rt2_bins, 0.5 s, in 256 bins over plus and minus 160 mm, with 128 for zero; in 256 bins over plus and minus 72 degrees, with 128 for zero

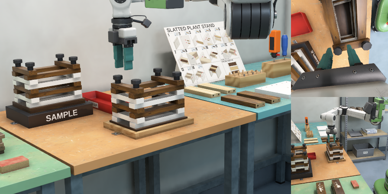R 801 101 1013, 0 0 -100, -100 -8 0, 44. Base. Camera -577 856 1280, 83 -50 -23, -52 -85 -3

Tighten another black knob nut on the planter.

0 116 100 130 128 128 232 136 128 128 128
